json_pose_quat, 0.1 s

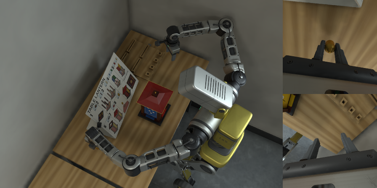R 451 -219 235, -1 0 -100, 86 -51 0, 60. L 500 440 46, 0 0 -100, -99 -15 0, 27. Base. Camera -67 761 1856, 28 -36 -89, -81 -59 -1
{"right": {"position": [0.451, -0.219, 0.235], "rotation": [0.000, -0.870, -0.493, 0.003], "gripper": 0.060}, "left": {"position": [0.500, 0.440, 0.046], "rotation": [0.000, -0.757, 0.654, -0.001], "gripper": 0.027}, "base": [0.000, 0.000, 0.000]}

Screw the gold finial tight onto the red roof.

{"right": {"position": [0.451, -0.219, 0.236], "rotation": [0.001, -0.870, -0.493, 0.003]}, "left": {"position": [0.491, 0.411, 0.090], "rotation": [0.000, -0.739, 0.673, -0.001], "gripper": 0.000}}
